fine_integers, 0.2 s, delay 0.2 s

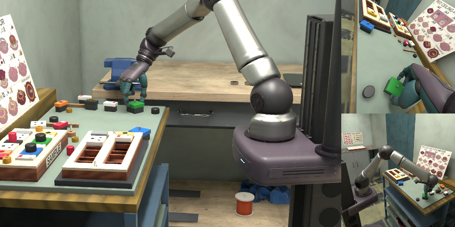R 413 -394 51, 0 0 -100, 82 57 0, 28, tips 15 17 124, 15 77 125, 7 44 74, -10 41 66, -22 39 60. Base. Camera 509 1387 547, -12 -95 -29, -99 12 0
41312,-39367,5144,-14506,-27804,-20,2836,1525,1669,12443,1526,7657,12540,654,4354,7419,-1031,4052,6638,-2179,3870,5967,0,0,0

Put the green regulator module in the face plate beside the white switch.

41304,-39366,4838,-14508,-27815,-19,948,1647,3509,12080,1718,5766,12143,655,4353,7119,-1031,4052,6338,-2079,3970,5667,-9,-8,0
